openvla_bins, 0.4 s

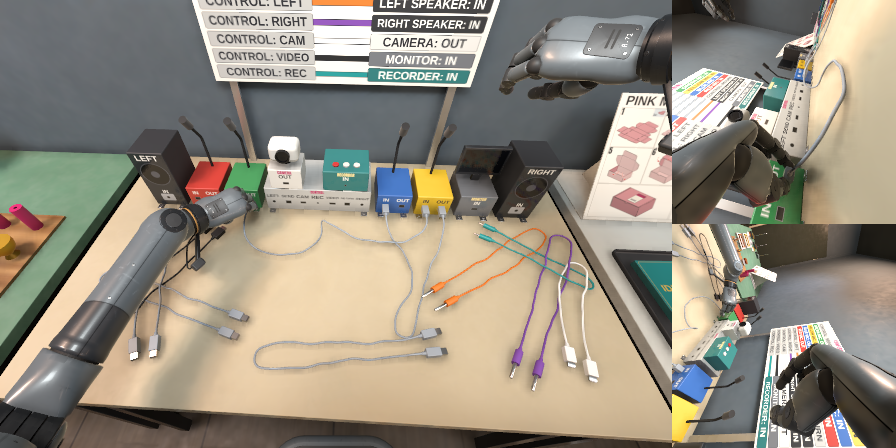R 268 -195 433, 2 -11 99, -93 -38 -3, 11, tips 16 27 123, 25 65 124, 6 44 75, -13 41 66. L -223 -44 772, 12 -13 98, -86 49 17, 0, tips 8 -36 122, 24 -56 125, 6 -45 63, -14 -43 56. Base. Head 0 50. Camera 600, 0 -64 -77

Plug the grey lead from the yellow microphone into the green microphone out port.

128 128 128 128 128 128 28 128 128 128 128 128 128 128 128 128 128 128 128 129 125 131 128 132 124 0 128 127 127 128 129 127 128 128 128 128 128 128 128 128 128 128 128
